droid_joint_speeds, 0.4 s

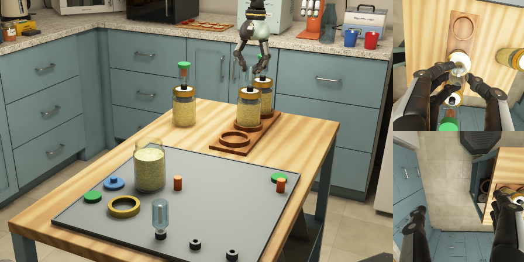R joints -36 135 38 111 -69 29 55, 490 -323 333, 0 0 -100, 0 100 0, 126, tips 0 -75 145, 23 74 147, 0 74 147, -23 74 147. L joints 108 4 -126 70 -72 25 -28, 614 95 210, -1 15 -99, 100 -2 -1, 26, tips 0 22 144, 23 -16 147, 0 -22 146, -23 0 143. Torso joints 841. Base. Camera 314 1489 615, 30 -87 -40, -94 -33 1

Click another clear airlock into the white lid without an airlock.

[-0.01, 0.01, 0.00, -0.02, 0.00, 0.01, -0.01, 0.00, 0.000, 0.000, 0.000, 0.000, 0.000, 0.000, 0.000, 0.000, 0.000, 0.000, 0.000, 0.000, -0.03, 0.00, -0.01, -0.02, 0.01, -0.01, -0.01, 0.92, 0.000, -0.020, -0.010, 0.000, 0.006, -0.001, 0.000, 0.004, -0.002, 0.000, 0.008, -0.005, -0.001, 0.000, 0.000, 0.000]
